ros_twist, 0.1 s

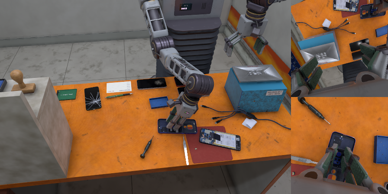R 716 -213 28, -3 -34 -94, -99 13 -1, 22. L 581 75 269, 0 0 -100, 0 -100 0, 112. Camera 1297 -386 779, -71 7 -71, 11 99 -1

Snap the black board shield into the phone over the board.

right_twist: {linear: {x: -0.001, y: 0.000, z: 0.020}, angular: {x: 0.00, y: 0.00, z: 0.00}}
right_gripper: {position: 0.018}
left_twist: {linear: {x: 0.000, y: 0.000, z: 0.000}, angular: {x: 0.00, y: 0.00, z: 0.00}}
left_gripper: {position: 0.112}
